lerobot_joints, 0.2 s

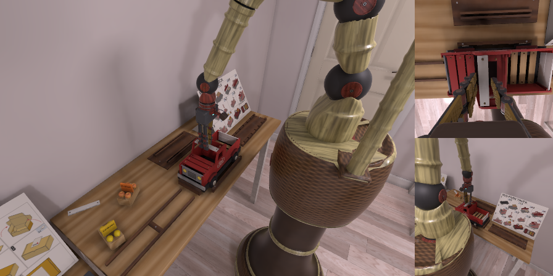R joints -4 12 43 102 0 22 19, 485 33 178, 0 0 -100, -26 -96 0, 32. Torso joints 423. Base. Camera 239 781 799, 25 -76 -60, -95 -32 1
{"j1.pos": -3.9, "j2.pos": 12.4, "j3.pos": 43.1, "j4.pos": 102.2, "j5.pos": 0.3, "j6.pos": 22.1, "j7.pos": 19.0, "grip.pos": 24, "t1.pos": 422.7, "forward.pos": 0.0, "left.pos": 0.0, "turn_left.pos": 0.0}

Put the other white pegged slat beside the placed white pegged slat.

{"j1.pos": -4.0, "j2.pos": 11.4, "j3.pos": 42.6, "j4.pos": 102.7, "j5.pos": 0.2, "j6.pos": 23.1, "j7.pos": 19.1, "grip.pos": 24, "t1.pos": 422.7, "forward.pos": -0.1, "left.pos": -0.2, "turn_left.pos": 0.0}
